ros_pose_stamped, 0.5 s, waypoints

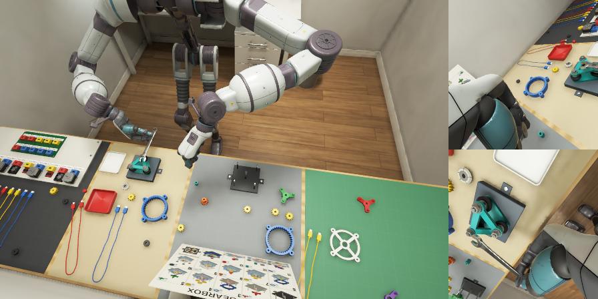R 529 -45 112, 7 99 -8, -3 -8 -100, 0, tips 21 47 153, 29 67 154, 5 65 154. L 653 206 173, 0 0 -100, -89 47 0, 0, tips 30 -54 100, 26 -60 154, 8 -54 93. Base. Camera 1069 439 984, -51 -13 -85, -18 98 -4
right_pose: {position: {x: 0.5295, y: -0.0447, z: 0.1120}, orientation: {x: -0.735, y: 0.038, z: -0.015, w: 0.677}}
right_gripper: {position: 0.0000}
right_thumb: {thumb_x: 0.0212, thumb_y: 0.0473, thumb_z: 0.1535}
right_index: {index_x: 0.0294, index_y: 0.0674, index_z: 0.1543}
right_middle: {middle_x: 0.0053, middle_y: 0.0651, middle_z: 0.1540}
left_pose: {position: {x: 0.6532, y: 0.2056, z: 0.1727}, orientation: {x: 0.517, y: -0.856, z: -0.001, w: 0.000}}
left_gripper: {position: 0.0000}
left_thumb: {thumb_x: 0.0297, thumb_y: -0.0543, thumb_z: 0.0999}
left_index: {index_x: 0.0258, index_y: -0.0597, index_z: 0.1536}
left_middle: {middle_x: 0.0083, middle_y: -0.0544, middle_z: 0.0931}
base: {forward: 0.0000, left: 0.0000, turn_left: 0.000}

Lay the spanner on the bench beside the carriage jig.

right_pose: {position: {x: 0.4982, y: -0.0964, z: 0.0876}, orientation: {x: -0.717, y: 0.096, z: -0.159, w: 0.672}}
right_thumb: {thumb_x: 0.0232, thumb_y: 0.0642, thumb_z: 0.1477}
right_index: {index_x: 0.0290, index_y: 0.0551, index_z: 0.1493}
right_middle: {middle_x: 0.0059, middle_y: 0.0597, middle_z: 0.1514}
left_pose: {position: {x: 0.6530, y: 0.2055, z: 0.1728}, orientation: {x: 0.517, y: -0.856, z: -0.002, w: 0.000}}
left_thumb: {thumb_x: 0.0301, thumb_y: -0.0551, thumb_z: 0.0996}
left_index: {index_x: 0.0258, index_y: -0.0595, index_z: 0.1539}
left_middle: {middle_x: 0.0082, middle_y: -0.0545, middle_z: 0.0931}
base: {forward: 0.0001, left: 0.0001, turn_left: 0.000}
